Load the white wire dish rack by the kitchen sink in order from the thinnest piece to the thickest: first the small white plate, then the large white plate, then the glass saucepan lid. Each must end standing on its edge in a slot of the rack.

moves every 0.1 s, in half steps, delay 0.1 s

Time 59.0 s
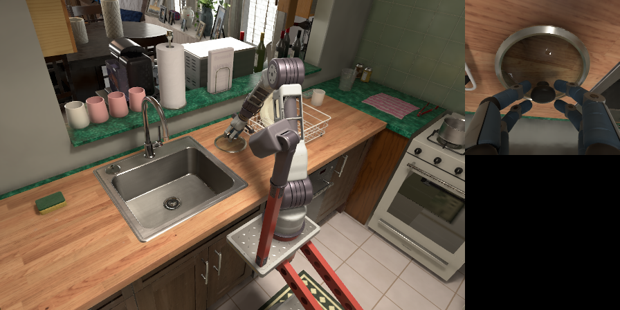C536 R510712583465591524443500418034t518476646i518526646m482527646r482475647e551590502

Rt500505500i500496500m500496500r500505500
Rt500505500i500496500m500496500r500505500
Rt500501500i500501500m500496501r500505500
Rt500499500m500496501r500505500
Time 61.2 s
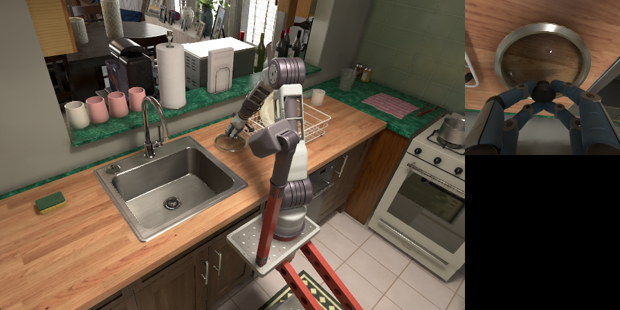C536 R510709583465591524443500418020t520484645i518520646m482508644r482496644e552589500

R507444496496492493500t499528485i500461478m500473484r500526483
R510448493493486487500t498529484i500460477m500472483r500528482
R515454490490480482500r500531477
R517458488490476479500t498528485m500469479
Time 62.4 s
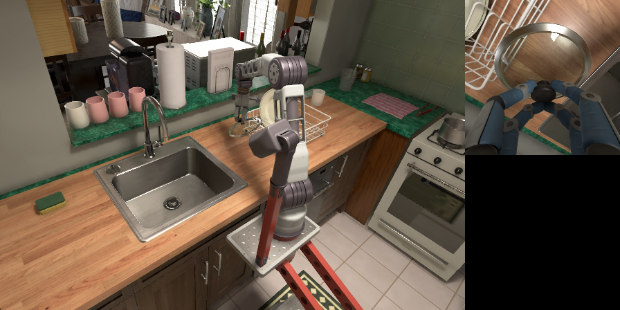C536 R520681576503600501484501401020t520484645i518520645m482507644r482496643e551586492

R521462492498474473500i501460477
R521462495501472473500i502460477
R524464498501474473500i502460477
R526466502502474472500i502460476
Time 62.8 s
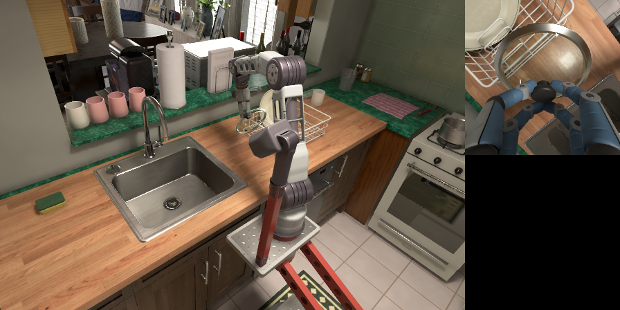C536 R526672574522597502505501400020t520484645i518520645m482507644r482496643e549585490

R526466505504474473500i502460476
R524470512504474473500i502460476
R525476518506474473500i502460476
R525484523509474473500i502460476
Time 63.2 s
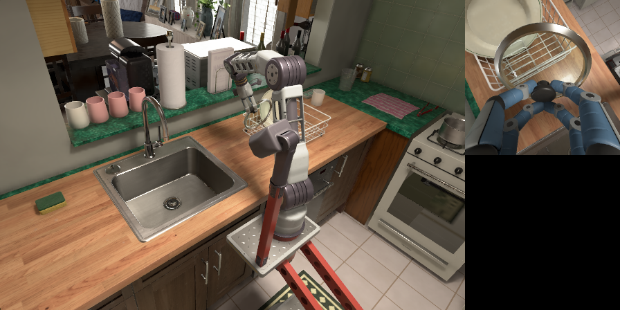C536 R532665576540591510524500403020t520484645i518520645m482507644r482496643e548584488

R523488528511474474500i502460476
R521494533511474474500i502460476
R519498535512474476500i502460476
R517504538512474476500i503460476
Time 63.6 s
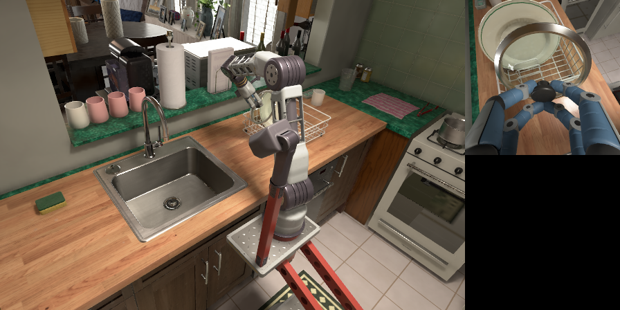C536 R537663583553580526543501410020t520484645i518520645m482507644r482496643e547584487

R514508538514474477500i503460476
R517512538514476480500i503460476
R521514536514480483500i503460476
R524518536510486487500i503460476
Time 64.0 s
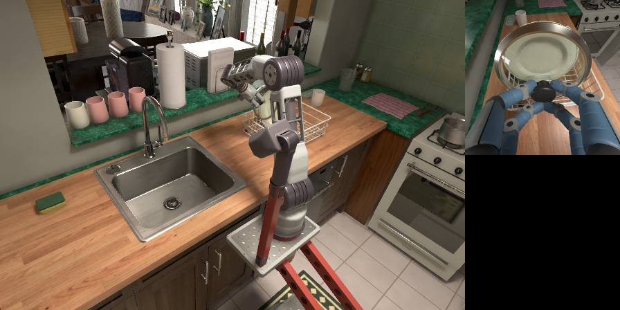C536 R541664590559569542558500419020t520484645i518520645m482507644r482496643e546585487

R528520535505492491500i503460476
R530518529503496497500i503460476
R529518525i503460476
R522512518i503460476
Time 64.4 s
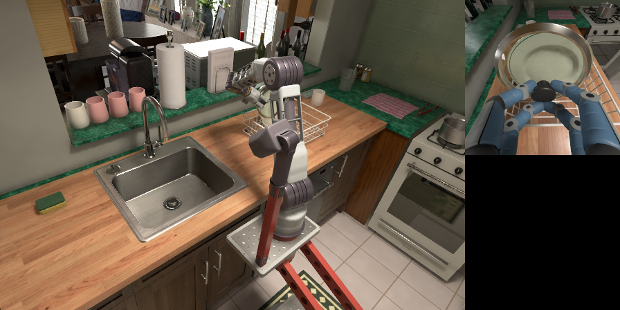C536 R547668599560562552565500424020t520484645i518520645m482507644r482496643e547586491

R512508511i503460476
R504500504i503460476
R501500501501500499500i504460476
Ri504460476
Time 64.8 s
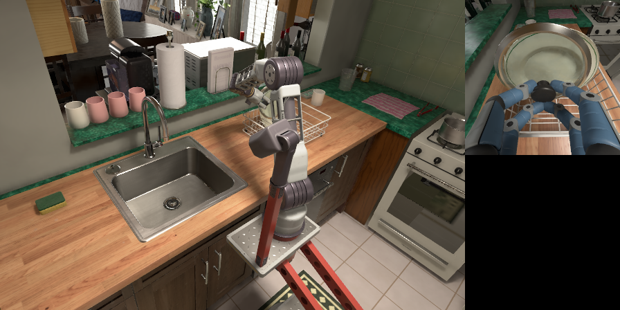C536 R550670602559562552566500424020t520484645i518520645m482507644r482496643e547587493

Ri504460476
Ri504460476
R499502499i504460476
R500510497i504460476
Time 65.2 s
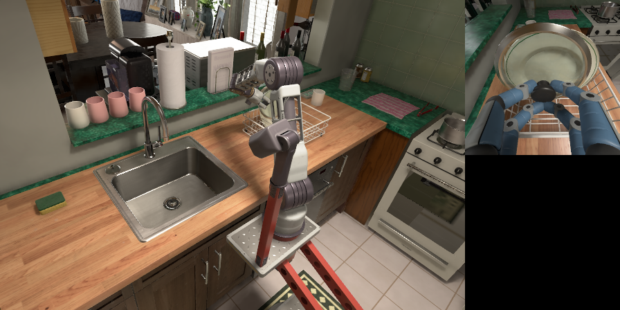C536 R551670602560561552565500424020t520484645i518520645m482507644r482496643e547587494

R500520494i504460476
R500528494i504460476
R498534496i504460476
R498536496i504460476
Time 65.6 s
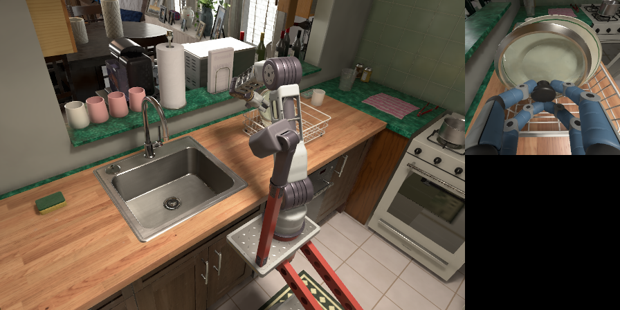C536 R550676601560561552565500424020t520484645i518520645m482507644r482496643e547588495

R497534497i504460476
R499532499i505460476
R500530500i505460476
R501526499i505460476
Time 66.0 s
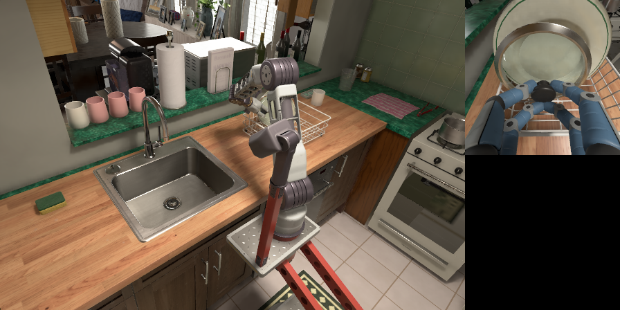C536 R550683601560561552565500424020t520484645i518520645m482507644r482496643e545589498

R499522499i505460476
R499518499i505460476
R499514499i505460476
R499510499i505460476
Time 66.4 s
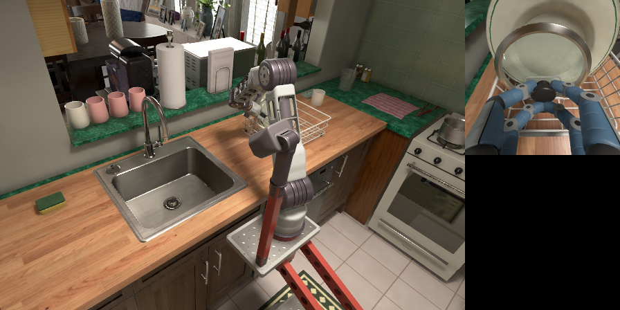C536 R550688601560561552565500424020t520484645i518520645m482507644r482496643e544591500

R499506499i505460476
R499504499i505460476
Ri505460476
Ri505460476
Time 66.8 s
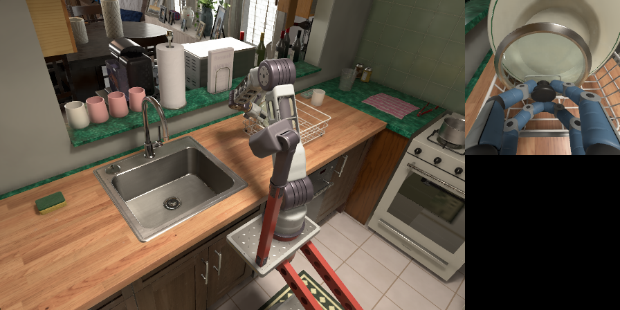C536 R550690601560561552565500424019t520484645i518520645m482507644r482496643e543592501

Ri506460476
Ri506460476
Ri506460476
Ri506460476
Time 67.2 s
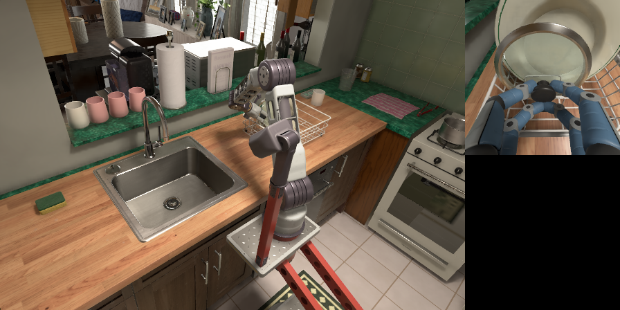C536 R550690601560561552565500424019t520484645i518520645m482507644r482496643e543592501

Ri506460476
R499500499t498524488i505464480m500473483r500527482
Rt499510496i503484494m500488494r500512494
Rt500499500i500500501m500500501r500500501
Rm500501500r500499500
R500498500i500501500
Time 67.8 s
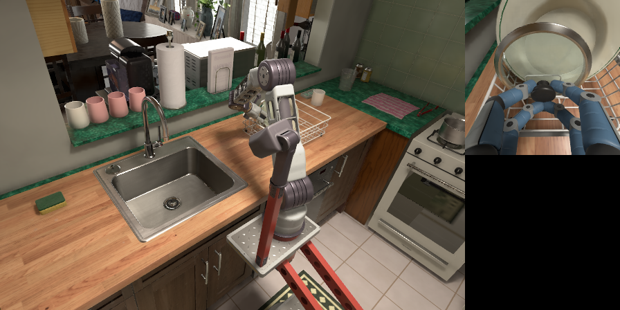C536 R550690600560561552565500424021t520483646i518520645m482507644r482495644e543592501

Rt500500499i500500499m500501499r500500499
Rt500499500i500501499m500502500r500498500
Rt499494500i500505499m500509501r500491501
Rt498489500i500510500m500520502r500479502
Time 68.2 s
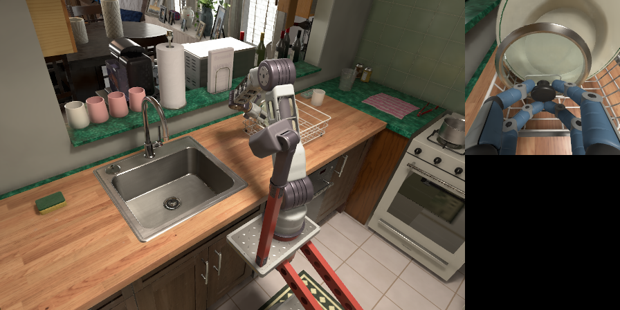C536 R550690601560561552565500424026t520481646i518523646m482509644r482494644e543592501

Rt498484500i500515500m500527502r500470502
Rt499491501i500510501m500516502r500480502
Rt500498501i500503501m500506501r500491501
Rt500503500i500498500
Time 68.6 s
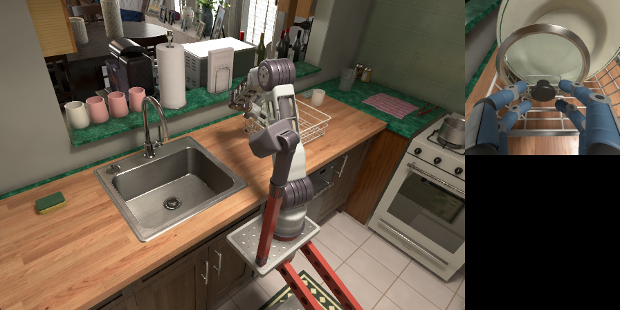C536 R550690600560561552565500424053t518466646i518536646m482531646r482470646e543592501

Ri500496500r500501500
hold
Ri500497500
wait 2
R497498497t500497500i500502500m500504500r500497500
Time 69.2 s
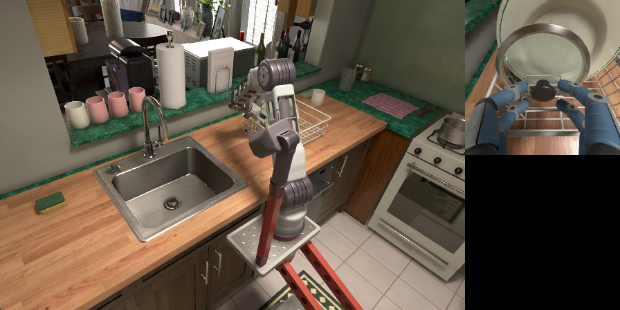C536 R550690600560561552565500424047t518469646i518532647m482531647r482468646e543592501

R494494494t500493500i500506500m500507500r500494500
R490490490t500490500i500510500m500510500r500490500
R486484489t500491500i500510500m500509500r500491500
R480476484
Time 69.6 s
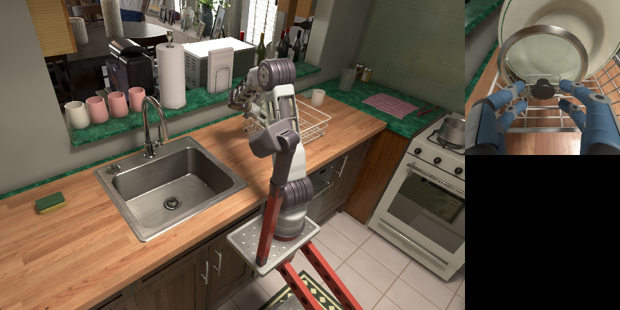C536 R549688599560561552565500424057t518463646i518536647m482536647r482464647e543591500

R477470481i500503500
R475462479500502500500m500502500
R475452479r500499500
R474440478
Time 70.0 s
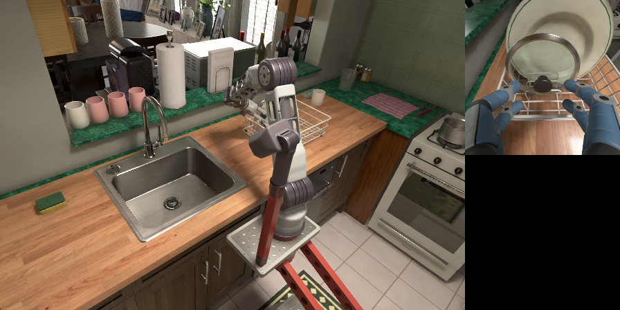C536 R544682595560561552565501424069t518458646i518543647m482542647r482458646e543589495

R474434478
R475440479
R483450483
R488464489
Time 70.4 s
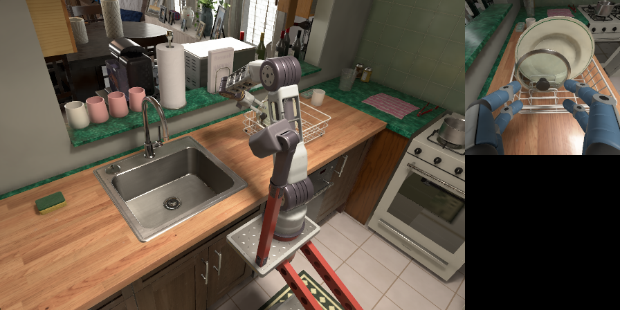C536 R538669591560561552565501424069t518458646i518543647m482543647r482457646e544585487

R493478493
R496492499
hold
R500500500
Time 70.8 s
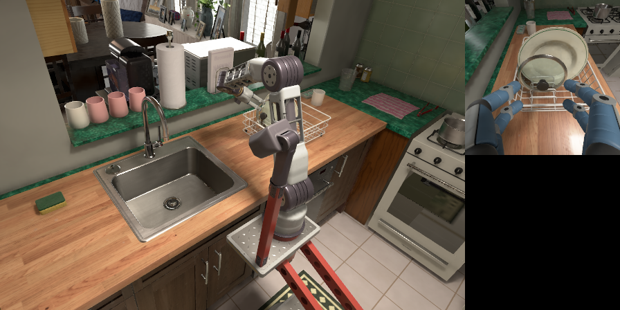C536 R537663589560561552565500424069t518458646i518543647m482543647r482457646e545584485

hold
hold
hold
hold
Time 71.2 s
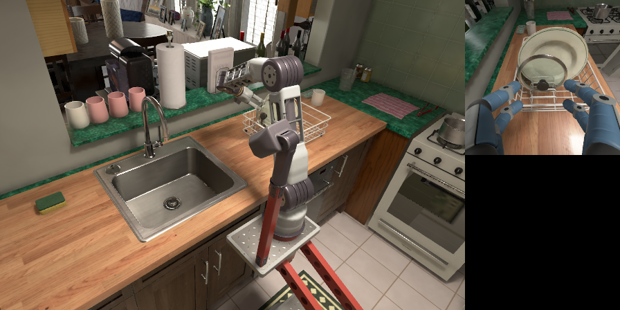C536 R537663589560561552565500424069t518458646i518543647m482543647r482457646e545584485

hold
hold
hold
hold
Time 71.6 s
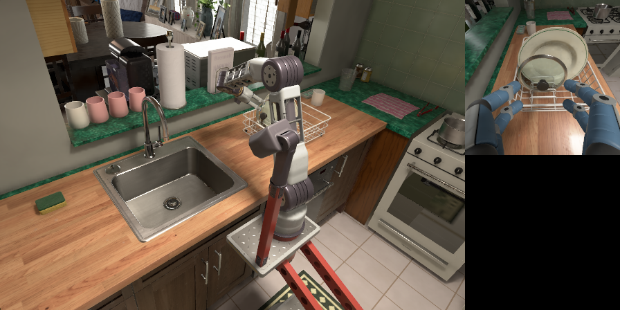C536 R537663589560561552565500424069t518458646i518543647m482543647r482457646e545584485

done
